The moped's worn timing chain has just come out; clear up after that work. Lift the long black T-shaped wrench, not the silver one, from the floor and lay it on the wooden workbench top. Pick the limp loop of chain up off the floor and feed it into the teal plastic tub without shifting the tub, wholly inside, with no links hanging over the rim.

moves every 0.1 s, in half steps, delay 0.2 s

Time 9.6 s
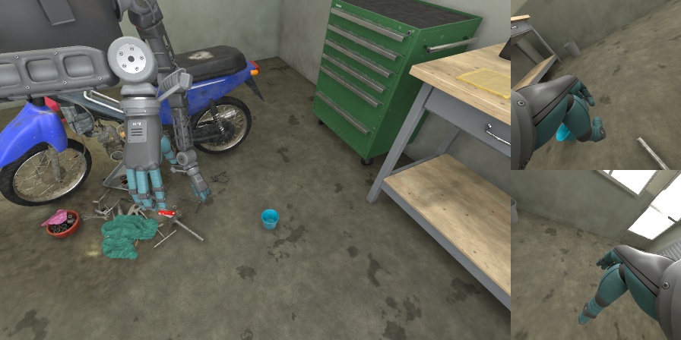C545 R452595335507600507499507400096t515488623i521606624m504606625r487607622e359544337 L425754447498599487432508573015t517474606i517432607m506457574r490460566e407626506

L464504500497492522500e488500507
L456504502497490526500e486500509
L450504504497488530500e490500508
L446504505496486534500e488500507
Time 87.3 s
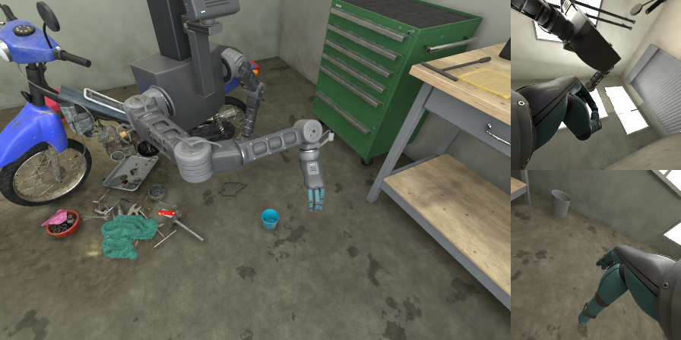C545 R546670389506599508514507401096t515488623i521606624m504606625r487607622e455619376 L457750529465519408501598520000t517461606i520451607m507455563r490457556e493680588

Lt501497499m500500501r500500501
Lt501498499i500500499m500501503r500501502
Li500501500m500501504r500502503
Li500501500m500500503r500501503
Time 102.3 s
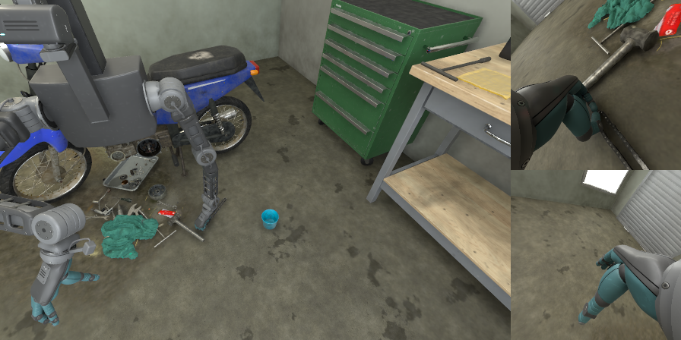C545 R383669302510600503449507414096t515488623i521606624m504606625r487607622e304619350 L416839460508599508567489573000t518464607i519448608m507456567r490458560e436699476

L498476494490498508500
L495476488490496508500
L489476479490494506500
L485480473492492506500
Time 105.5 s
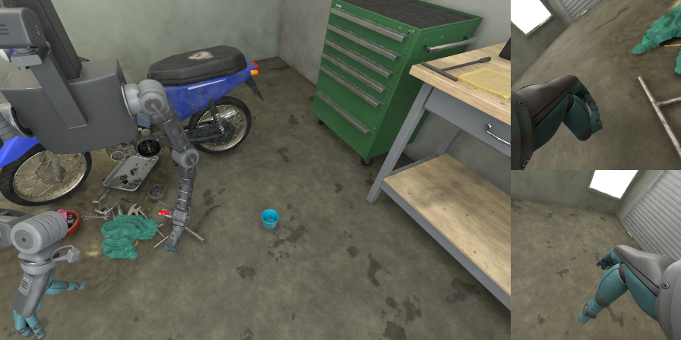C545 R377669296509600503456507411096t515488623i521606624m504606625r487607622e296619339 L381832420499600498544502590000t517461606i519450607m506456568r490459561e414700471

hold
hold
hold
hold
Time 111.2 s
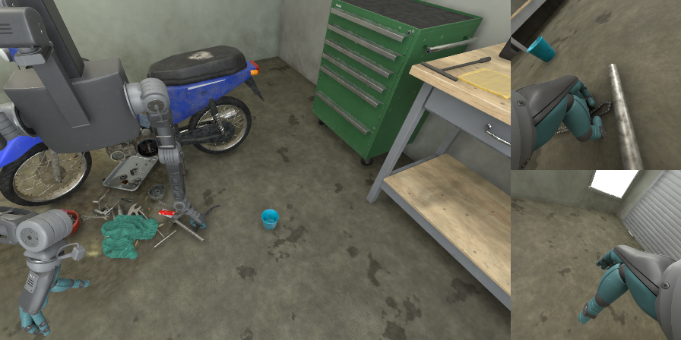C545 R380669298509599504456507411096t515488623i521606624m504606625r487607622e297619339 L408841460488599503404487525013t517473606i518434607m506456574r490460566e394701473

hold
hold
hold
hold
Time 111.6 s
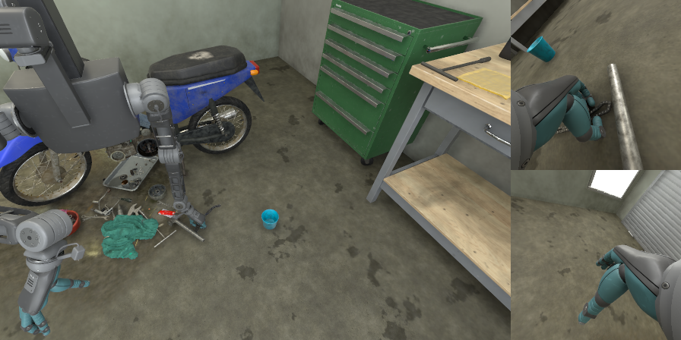C545 R380670298509600504456507411096t515488623i521606624m504606625r487607622e297619339 L407840460488599503404487525014t517473606i517433608m506456574r490460566e394701474

hold
L498502500
hold
hold
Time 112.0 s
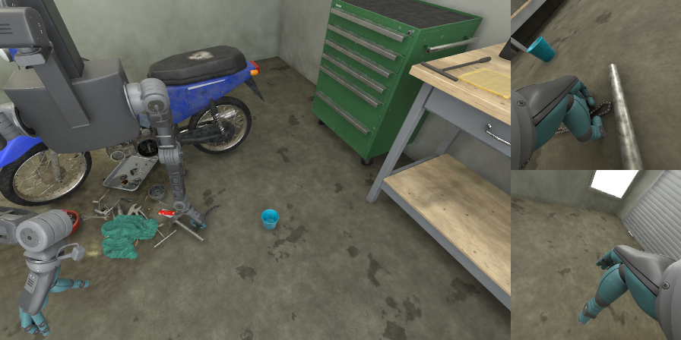C545 R380670298509599504456507411096t515488623i521606624m504606625r487607622e297619339 L407841460488599503404487525014t517473606i517433607m506456574r490460566e394701474

hold
Li500500501
hold
Lt500495500i500504500
Li500505500
L496502500500500502500
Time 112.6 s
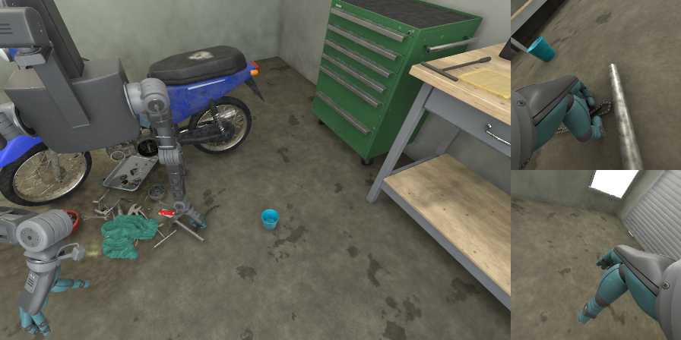C545 R380670298509599504456507411096t515488623i521606624m504606625r487607622e297619339 L408841460488599503404488525013t517472606i517434607m506456574r490460566e394701473

Lt500503500i501504500
L500500500i500504500
Li500504501
Li500504500
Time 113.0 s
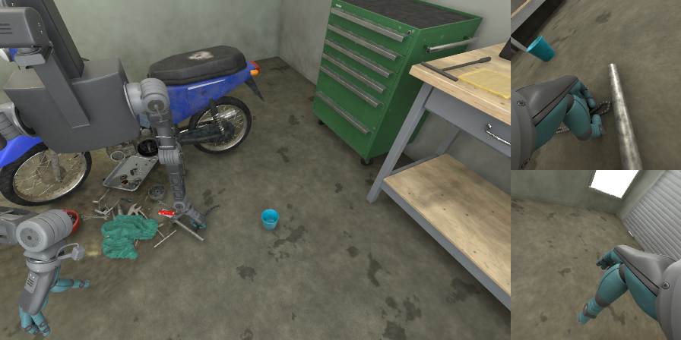C545 R380670298509599504456507411096t515488623i521606624m504606625r487607622e297619339 L407841460487599503404487525009t517472606i518439607m506456574r490460566e394701473

Li501505500
Li501505500
Li500505500
Li500505500
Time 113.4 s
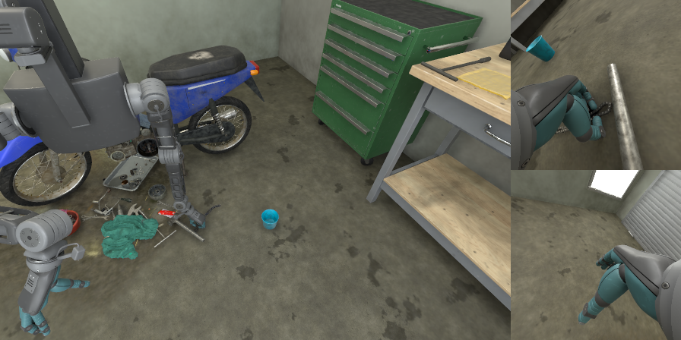C545 R380670298509599504456507411096t515488623i521606624m504606625r487607622e297619339 L407841460487599503404487525008t517473606i519444608m506456574r490460566e394701474

Lt500497500i500502499m500500499
Lt501494498i501503497m500500497r500500497
Lt501494498i501503497m500500497
Lt500496499m500500497r500500497
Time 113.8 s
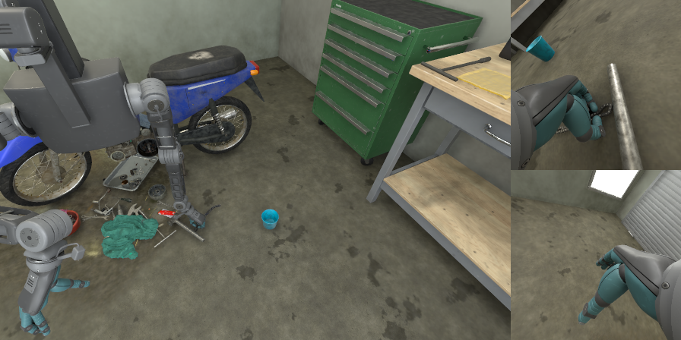C545 R380670298509599504456507411096t515488623i521606624m504606625r487607622e297619339 L407841460487599503404487525004t517470606i519448607m506456573r490460565e394701474

Li501505498m500500497r500500497
Lm500500497
Lm500500497r500500497
Lm500500497r500499497
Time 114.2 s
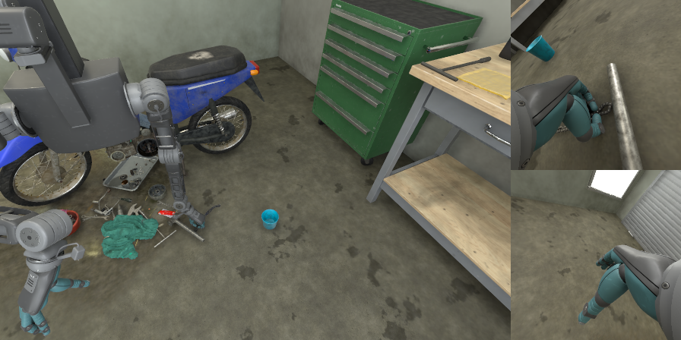C545 R380670298509599504456507411096t515488623i521606624m504606625r487607622e297619339 L407841460487599503404487525002t518468606i520447608m506456569r490460561e394701474

hold
Lm500500497r500499498
hold
hold
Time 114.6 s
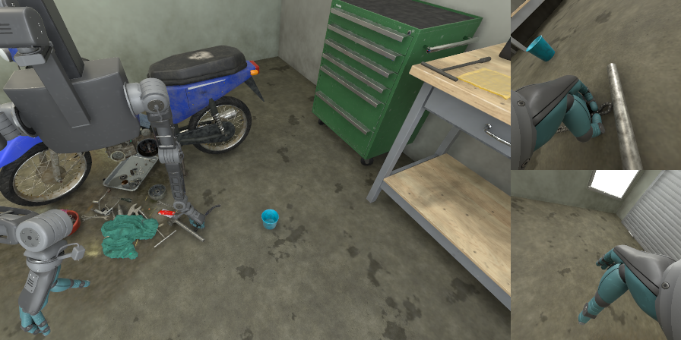C545 R380670298509600504456507411096t515488623i521606624m504606625r487607622e297619339 L407841460487599503404487525002t518468606i520447608m507456566r490459558e394701474

L502500498m500499498r500499499
L502498498
hold
L502498498r500499499
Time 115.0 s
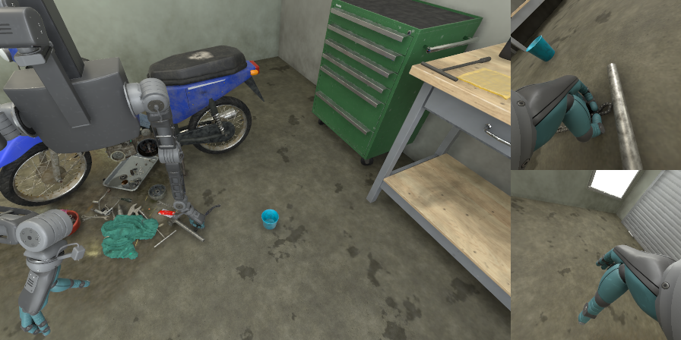C545 R380670298509599504456507411096t515488623i521606624m504606625r487607622e297619339 L407840460487599503404487525002t518468606i520447608m507455563r490458557e394701475

L502496500
L502496500
L500496502
hold
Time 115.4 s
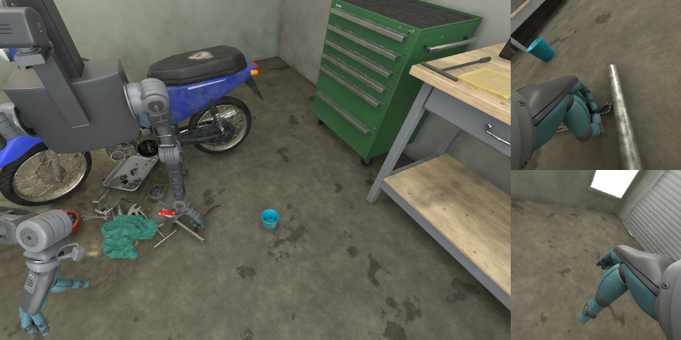C545 R380669298509599504456507411096t515488623i521606624m504606625r487607622e297619339 L407840460487599503404487525002t518468607i520447608m507455563r490457556e393701477

hold
hold
hold
hold
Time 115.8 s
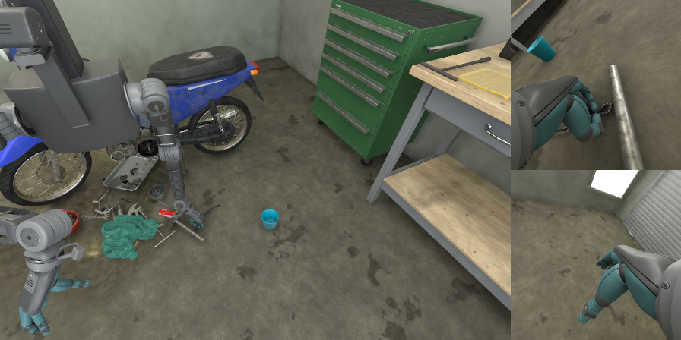C545 R380669298509600504456507411096t515488623i521606624m504606625r487607622e297619339 L407840460487599503404487525002t518468607i520447608m507455563r490457556e393700478

hold
L500496500498500500500
L500492500
L502488502494500502500
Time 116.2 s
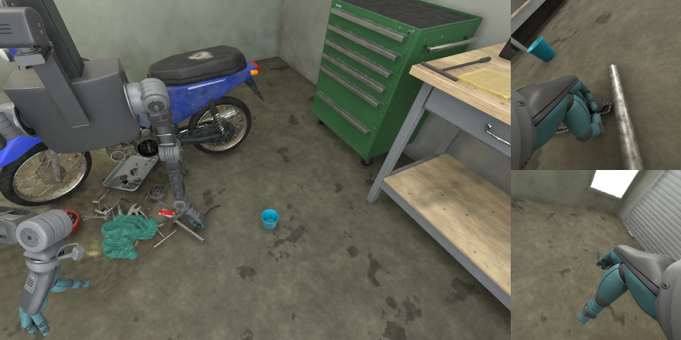C545 R380669298509600504456507411096t515488623i521606624m504606625r487607622e297619339 L407839460487599503404487525002t518468607i520447608m507455563r490457556e393700479

L500484504492500502500
L500480504488500503500
L500476500488500503500
L498476494488500503500
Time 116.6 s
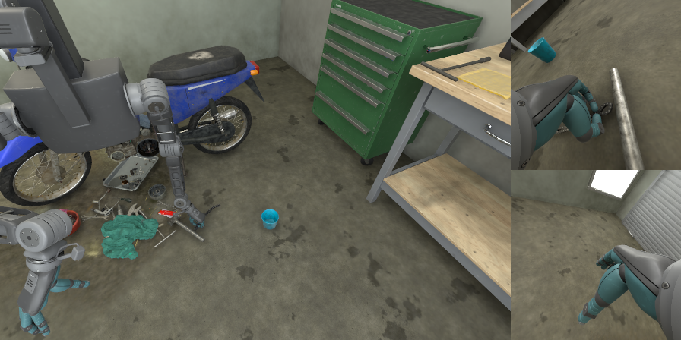C545 R380670298509599504456507411096t515488623i521606624m504606625r487607622e297619339 L407836460486599498404487526002t518468607i520447608m507455563r490457556e392698487

L495478486490500502500
L487484477492500502500
L484490467494500502500
L478496457
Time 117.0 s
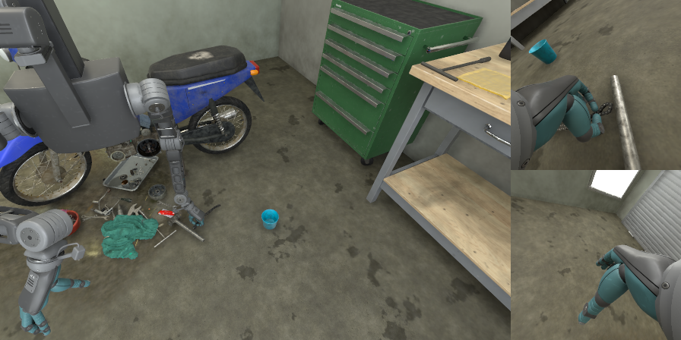C545 R380670298509599504456507411096t515488623i521606624m504606625r487607622e297619339 L406832457484598491405487527002t518468607i520447608m507455563r490457556e391696493

L476498451
L473498445
L473500445e489508469
L476502451e501510470
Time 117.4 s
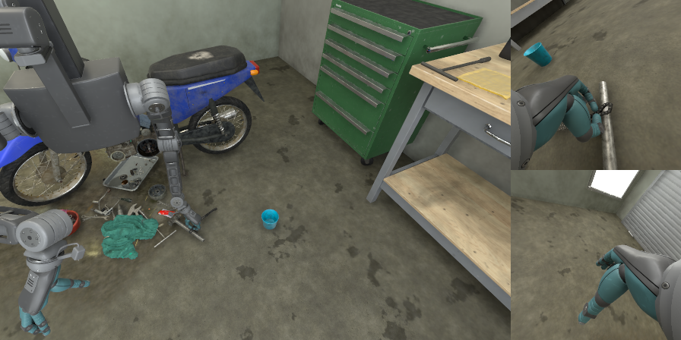C545 R380670298509600504456507411096t515488623i521606624m504606625r487607622e297619339 L401831448484598489405487527002t518468607i520447608m507455563r490457556e387697490

L482502461502500500500e507510474
L487502473e507506478
L491502482502500500500e505506482
L494502492e502504490
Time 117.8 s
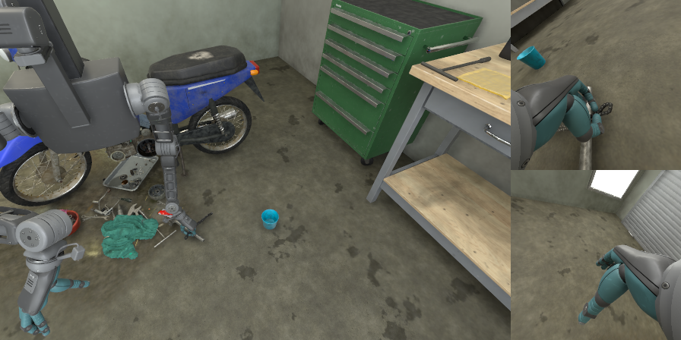C545 R380669298509600504456507411096t515488623i521606624m504606625r487607622e297619339 L397832440484598490405487527002t518468607i520447608m507455563r490457556e388698484

Le500502496
hold
L500500500
hold
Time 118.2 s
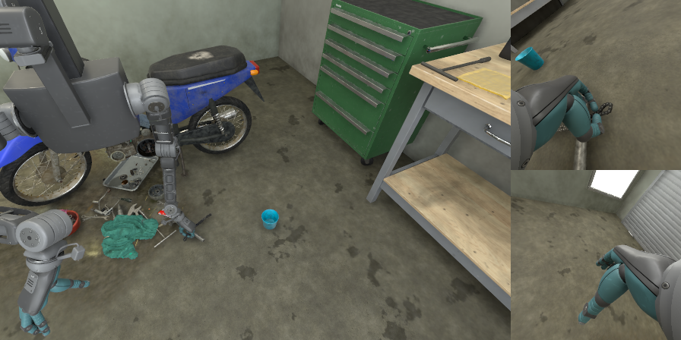C545 R380669298509600504456507411096t515488623i521606624m504606625r487607622e297619339 L396832439484598490405487527002t518468607i520447608m507455563r490457556e388699483

hold
hold
hold
hold
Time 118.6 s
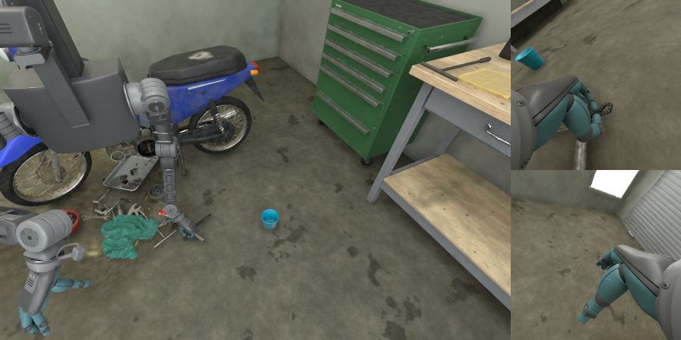C545 R380670298509599504456507411096t515488623i521606624m504606625r487607622e297619339 L397832439484598490405487527002t518468607i520447608m507455563r490457556e388699483

Lt500499499i500504497
Li500501499
L500502500t500501500i500499500
Lt500504501i500497500
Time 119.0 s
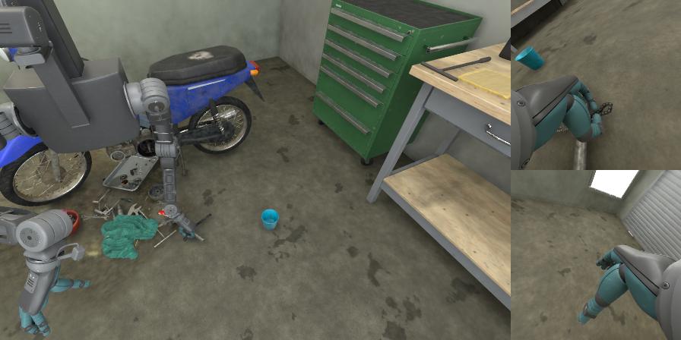C545 R380670298509599504456507411096t515488623i521606624m504606625r487607622e297619339 L397832439484598490405487527002t518468607i519447608m507455563r490457556e388699483

Lt500506501i500495500
Lt500503500i499490500m500501505r500502504
Lt500498499m500501506r500501505
Li499495500m500500506r500501505
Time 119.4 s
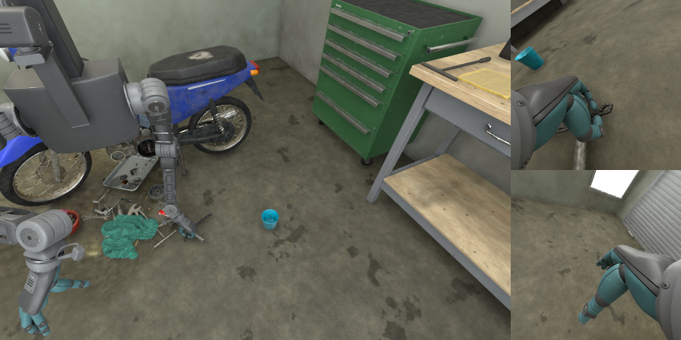C545 R380670298509600504456507411096t515488623i521606624m504606625r487607622e297619339 L396832439484598490405487527010t518473607i519441608m507456564r490458556e389699482

Li499498500m500500506r500501506
Lm500500505r500501505
L498500500r500501504
L496500502m500500502
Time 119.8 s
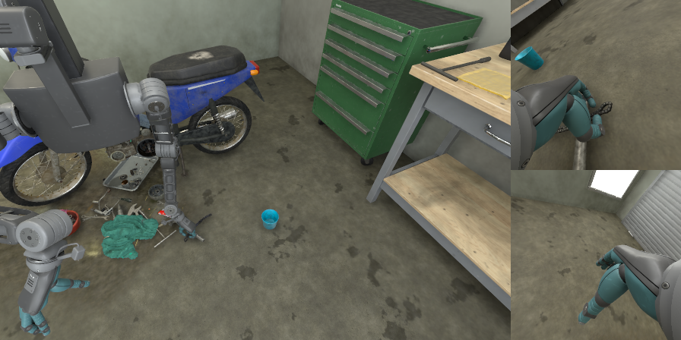C545 R380670298509599504456507411096t515488623i521606624m504606625r487607622e297619339 L396832439484598490405487527009t518470607i518436608m507456572r490460564e389699482

L494500502
hold
hold
L500500500
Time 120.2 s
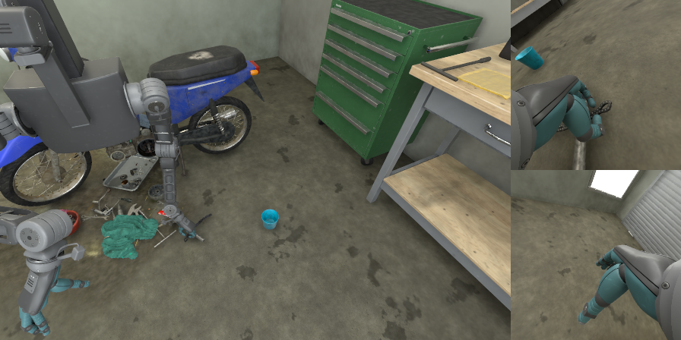C545 R380670298509600504456507411096t515488623i521606624m504606625r487607622e297619339 L396832439484598490405487527009t518470607i518436608m507456574r490460566e388699482

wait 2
L498502500504500496500
L498504500508500492500e501506486
L498506498511502488500
L502508500513502487500e506508462
L500510500513502489500e504506452
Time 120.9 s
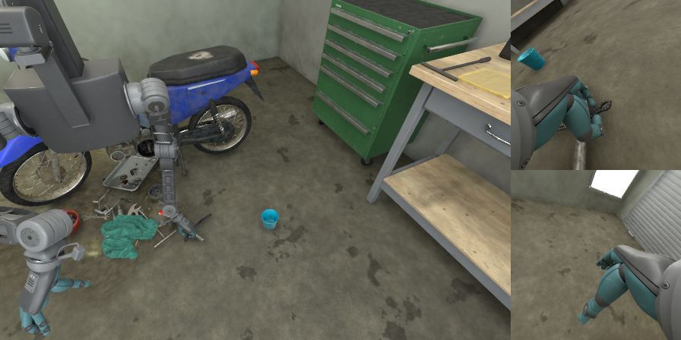C545 R380670298509600504456507411096t515488623i521606624m504606625r487607622e297619339 L395833439487599494404489526009t518470607i518436608m507456574r490460566e388700480

L504510500510502490500e504506454
hold
L500502502502500498500
hold
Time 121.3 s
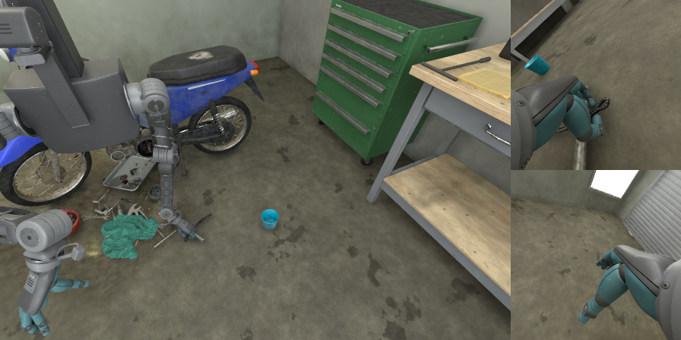C545 R380669298509600503456507411096t515488623i521606624m504606625r487607622e297619339 L396835439495600501404495527009t518470607i518436608m507456574r490460566e389701472

hold
hold
Lt500495500i501505500
hold
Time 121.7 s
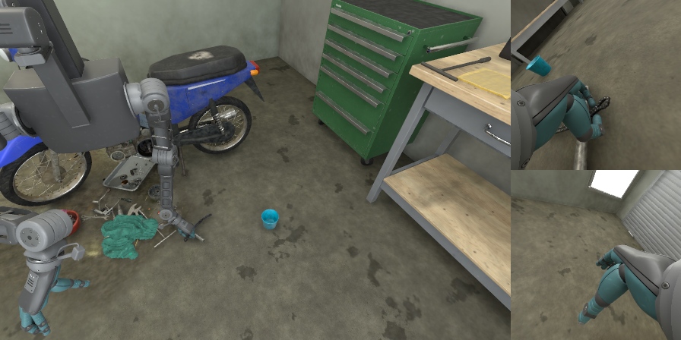C545 R380670298509600504456507411096t515488623i521606624m504606625r487607622e297619339 L396835440495600502404495527009t518470607i518436608m507456574r490460566e389701472

L500500500i500505500
Li500505500
Li500505500
Lt500501500i500501500
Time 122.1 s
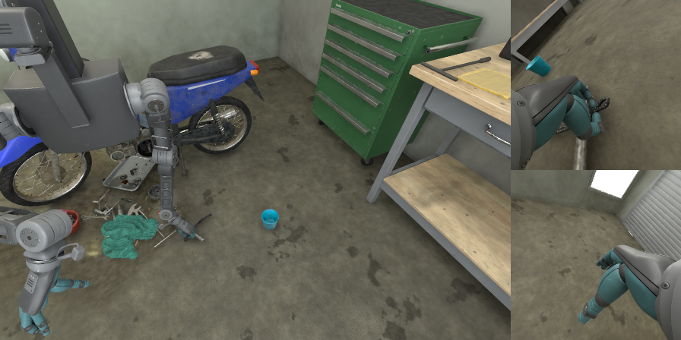C545 R380670298509599504456507411096t515488623i521606624m504606625r487607622e297619339 L396835440495600502404495527002t518465607i518441608m507456574r490460566e389701472

Lt500500498i500501498m500500499
Lt501497497i501503497m500500497r500500497
Lt501495497i501505497
Lm500500497r500500497
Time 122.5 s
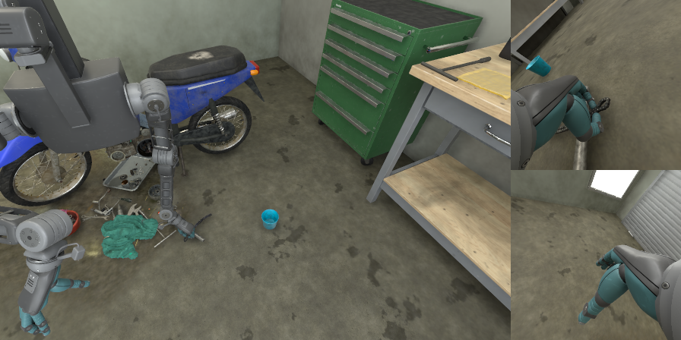C545 R380670298509599504456507411096t515488623i521606624m504606625r487607622e297619339 L396835440495600502404495527002t518466606i518443607m507456574r490460566e389701472

Lt500495498i501505498m500500497r500500497
Lm500500497
Lt500495498m500500497r500500497
Lm500500497r500499497
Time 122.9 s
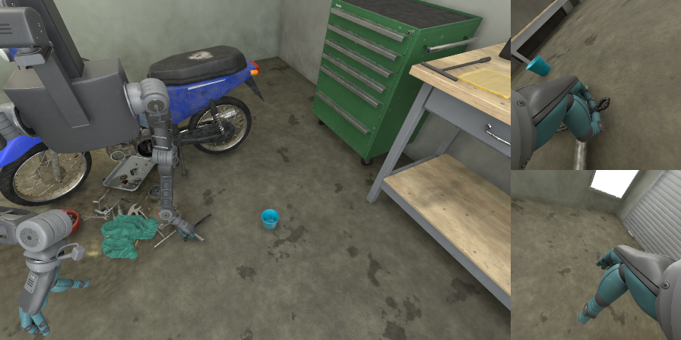C545 R380670298509599504456507411096t515488623i521606624m504606625r487607622e297619339 L396835439495600502404495527000t518465605i519444607m507456569r490460561e389701472

Li501506498m500500497
hold
Lt501494498m500500497r500499498
hold
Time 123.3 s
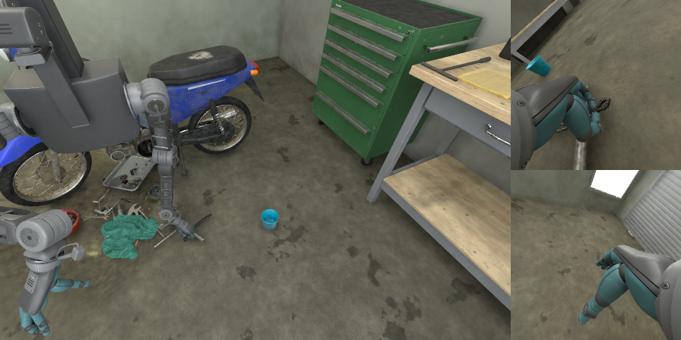C545 R380670298509600504456507411096t515488623i521606624m504606625r487607622e297619339 L396835439495600502404495527000t518465605i519444608m507456566r490459558e389701472

hold
Lm500499499r500499499
hold
hold
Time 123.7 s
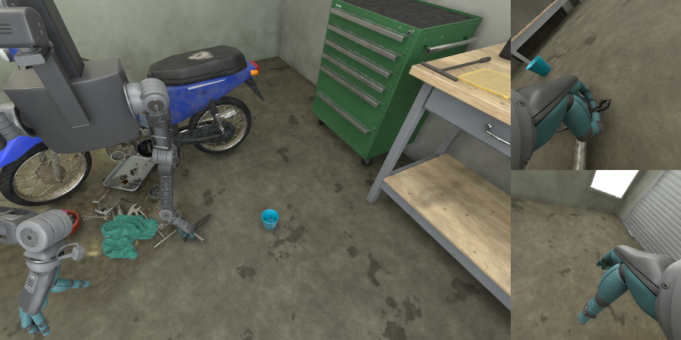C545 R380670298509599504456507411096t515488623i521606624m504606625r487607622e297619339 L396835439495600502404495527000t518465606i519444608m507456563r490458557e389701472

hold
hold
hold
hold
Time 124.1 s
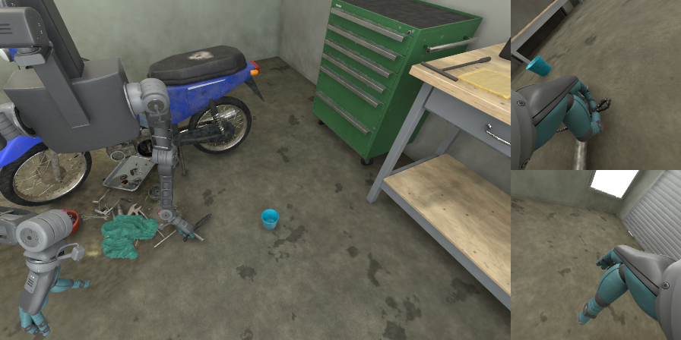C545 R380670298509599504456507411096t515488623i521606624m504606625r487607622e297619339 L396835439495600502404495527000t518465606i519444608m507455563r490457556e389701472

hold
hold
hold
hold
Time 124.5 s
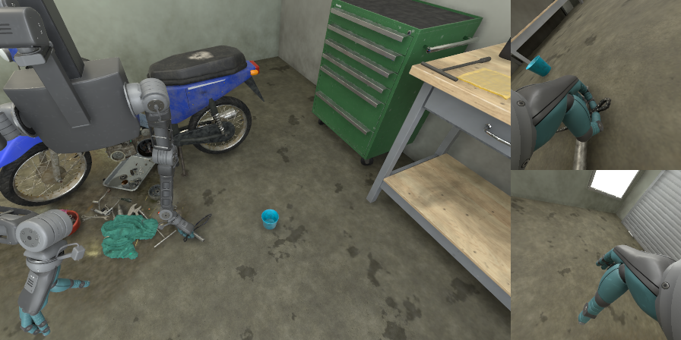C545 R380670298509600504456507411096t515488623i521606624m504606625r487607622e297619339 L396835439495600502404495527000t518465606i519444608m507455563r490457556e389701472

L502494500496500500500
L502486502494500500500
L502480504492500502500e514494549
L502480506492500504500e518494551
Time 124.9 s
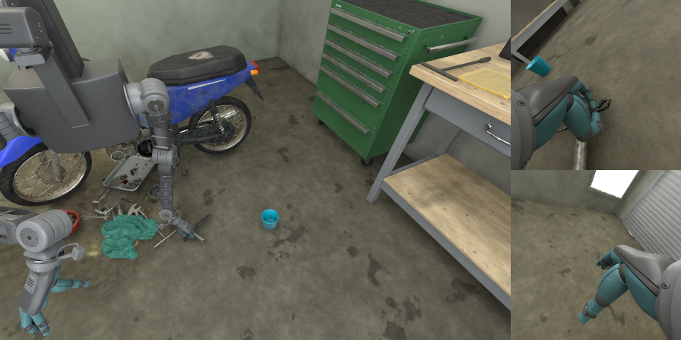C545 R380669298509600504456507411096t515488623i521606624m504606625r487607622e297619339 L396834439495600500404495527000t518465606i519444608m507455563r490457556e389700475

L502478504490500504500e518492549
L502476502488500503500
L502472504486500503500
L504468506486500503500
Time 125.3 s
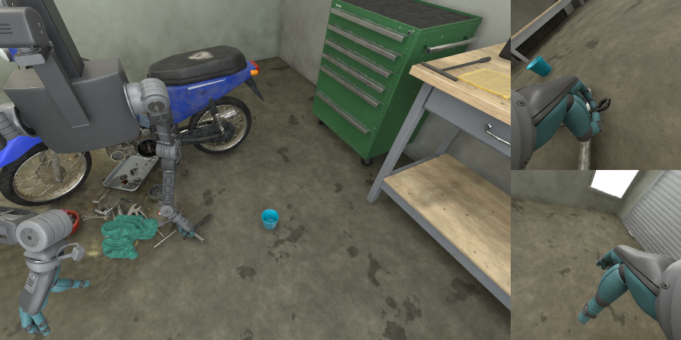C545 R380670298509599504456507411096t515488623i521606624m504606625r487607622e297619339 L397830440493600494404495528000t518465606i519444608m507455563r490457556e392699485

L508464510486502503500
L512462511484502505500
L511460513482502505500
L512458511482502505500
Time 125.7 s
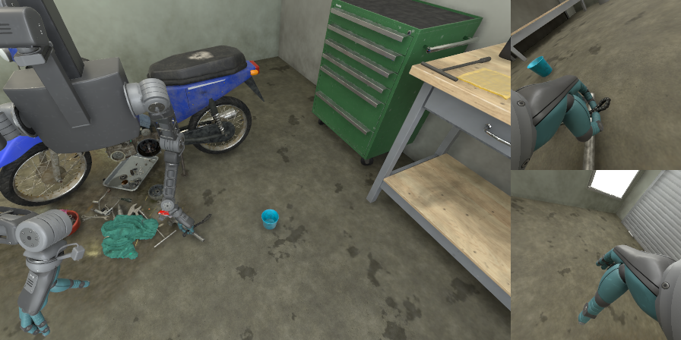C545 R380670298509599504456507411096t515488623i521606624m504606625r487607622e297619339 L397823441490598485404495529000t518465606i519444608m507455563r490457556e395695496

L511456513482502505500
L513456513482504505500
L515456515480504505500
L519454517480502505500
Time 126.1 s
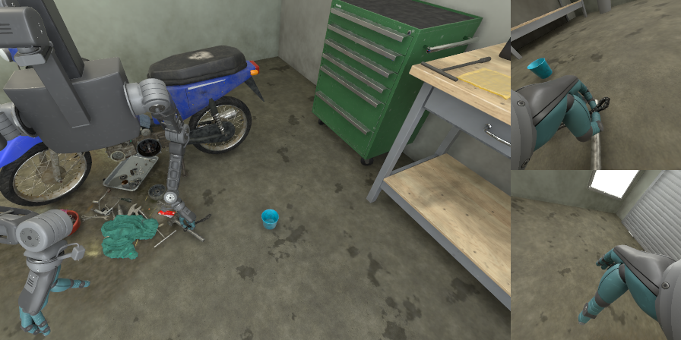C545 R380670298509599504456507411096t515488623i521606624m504606625r487607622e297619339 L400815443486595473405495531000t518465606i519444608m507455563r490457556e401690507

L521452517480502507500
L523450519482502507500t502495498i501506496
L525450519480504507500e554464535
L529446519480502505500e559462531
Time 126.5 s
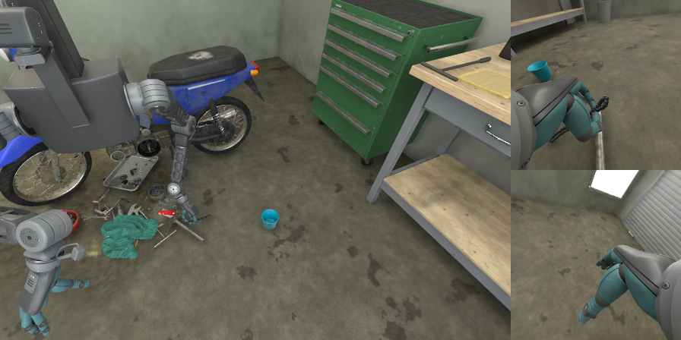C545 R380670298509599504456507411096t515488623i521606624m504606625r487607622e297619339 L403805445482590461406495533000t518465606i519444608m507455563r490457556e409683515

L533442516480502505500
L537436512482502505500
L538432504484502505500
L538430494488502505500
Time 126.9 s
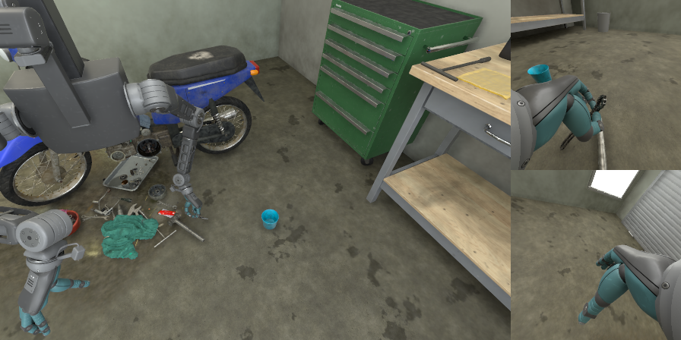C545 R380670298509599504456507411096t515488623i521606624m504606625r487607622e297619339 L409794449478583449406496535000t519465606i519445608m507455563r490457556e420675521

L539432486490502504500
L539432480
L537434476496500502500
L537434472
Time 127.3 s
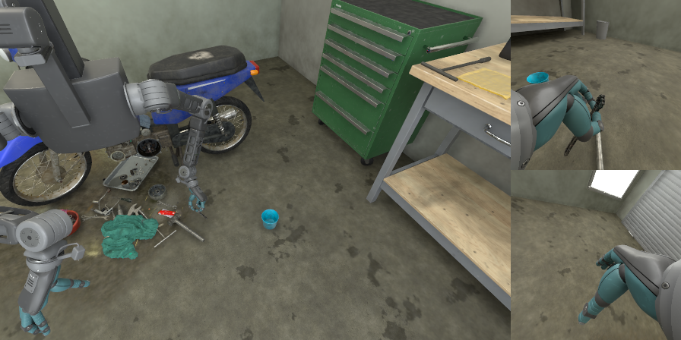C545 R380670298509599504456507411096t515488623i521606624m504606625r487607622e297619339 L417780447474578443407496537000t519465606i519445608m507455563r490457556e430666525

L538436470496500500500
L538438468e544462498
L536448468498500500500
L536458466
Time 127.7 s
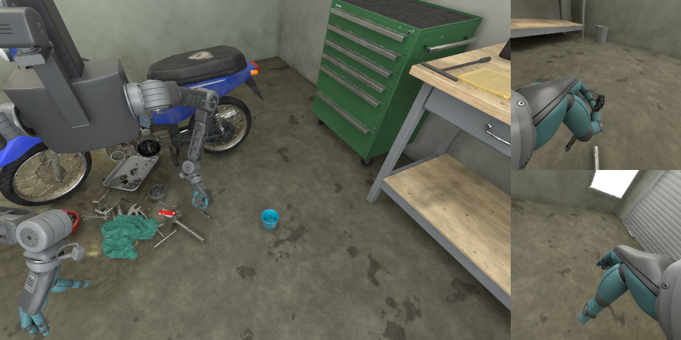C545 R380670298509599504456507411096t515488623i521606624m504606625r487607622e297619339 L424767441474577442407496537000t519465606i519445608m507455563r490457556e438657527

L529470471
L521480477
L511490488
hold
